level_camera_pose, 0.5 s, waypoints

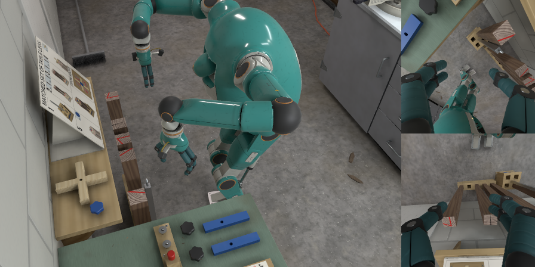R -244 1044 1338, 0 100 1, 29 1 -96, 74, tips 0 -46 145, 12 45 147, -12 45 147. L -91 961 792, 0 100 0, -88 -1 47, 75, tips 0 47 145, 12 -45 147, -12 -45 147. Base. Camera 1966, -1 72 69, 100 1 0
R439761585500600501529501404074t500500500i500500500m500500500 L477740448500600500412499547075t500500500i500500500m500500500 B500500500

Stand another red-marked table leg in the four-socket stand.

R439761584500600501529501404075 Li500499500 B531582505
